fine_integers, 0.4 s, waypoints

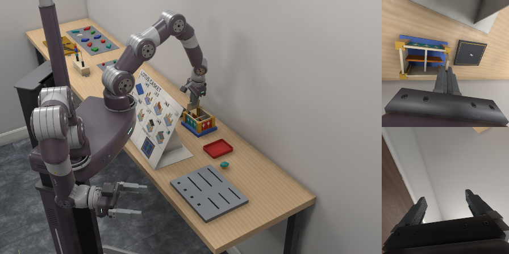R 369 -309 276, 97 24 -7, -24 97 5, 94. L 241 558 107, -22 17 -96, -77 58 28, 4. Base. Camera 864 -1217 1238, -28 78 -56, 95 32 -2
36923,-30883,27628,-1584,16403,2300,9400,24132,55805,10657,13396,-26811,-3868,385,0,0,0

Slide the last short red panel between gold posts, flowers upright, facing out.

36935,-30917,27614,-1578,16399,2305,9400,24446,55612,10530,13386,-26817,-3863,0,-14,37,1
